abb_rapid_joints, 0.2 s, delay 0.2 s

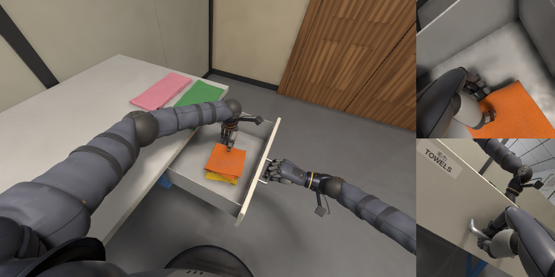R joints 36 52 -70 82 -17 41 63, 487 -147 667, 18 62 -77, 22 73 64, 0, tips 16 40 124, 20 50 125, 6 43 123, -12 46 121, -28 59 109. L joints 70 8 -88 57 66 -71 47, 597 15 676, -44 4 -90, -89 8 44, 30, tips 15 -24 124, 21 -70 125, 4 -69 125, -12 -69 122, -28 -71 109. Torso joints 573. Base. Head 12 50. Camera 127 16 1280, 63 13 -77, 21 -98 0
T_ROB_R: MoveAbsJ [36.2,52.4,-70.5,82.5,-17.1,41.3,62.5], vmax, fine, tool0;
T_ROB_R: g_MoveTo 0.0;
T_ROB_R: Set_thumb [16.4,40.4,124.2];
T_ROB_R: Set_index [20.0,49.6,125.3];
T_ROB_R: Set_middle [5.6,42.8,122.8];
T_ROB_R: Set_ring [-12.3,45.9,121.4];
T_ROB_R: Set_little [-27.5,58.9,108.7];
T_ROB_L: MoveAbsJ [70.3,8.1,-88.0,56.9,66.0,-71.2,47.2], vmax, fine, tool0;
T_ROB_L: g_MoveTo 30.5;
T_ROB_L: Set_thumb [14.7,-23.9,124.0];
T_ROB_L: Set_index [21.0,-69.5,124.9];
T_ROB_L: Set_middle [3.9,-69.2,125.2];
T_ROB_L: Set_ring [-12.2,-69.4,121.8];
T_ROB_L: Set_little [-27.9,-71.2,109.2];
Set_torso [572.9];
Set_base [0.0,0.0,0.0];
Set_head [12.0,49.9];

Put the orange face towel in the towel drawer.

T_ROB_R: MoveAbsJ [36.1,52.9,-70.4,83.4,-17.1,40.8,62.7], vmax, fine, tool0;
T_ROB_R: Set_thumb [21.7,69.4,110.2];
T_ROB_R: Set_index [19.3,27.7,113.3];
T_ROB_R: Set_middle [4.9,39.6,120.8];
T_ROB_R: Set_ring [-11.4,41.9,119.4];
T_ROB_R: Set_little [-26.8,58.6,108.8];
T_ROB_L: MoveAbsJ [71.5,9.6,-91.0,60.5,63.4,-67.3,51.4], vmax, fine, tool0;
T_ROB_L: g_MoveTo 44.2;
T_ROB_L: Set_thumb [14.5,-16.5,124.0];
T_ROB_L: Set_index [21.1,-77.1,124.9];
T_ROB_L: Set_middle [3.9,-77.7,125.2];
T_ROB_L: Set_ring [-12.2,-77.8,121.8];
T_ROB_L: Set_little [-28.0,-79.8,109.3];
Set_torso [571.9];
